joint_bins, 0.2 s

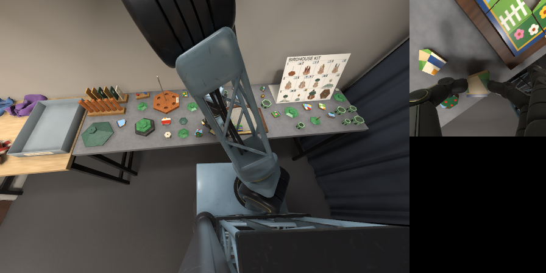R joints -58 31 -43 141 51 26 102, 436 129 40, -2 -3 -100, -65 -76 3, 34, tips 0 -30 158, 30 101 174, 0 27 161, -30 101 174. Torso joints 471. Base. Head -2 63. Camera 3 202 802, 45 -1 -89, -3 -100 0

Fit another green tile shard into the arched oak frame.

127 127 126 128 126 129 129 31 128 128 128 128 128 128 128 128 128 128 128 128 128 128 128 128 128 128
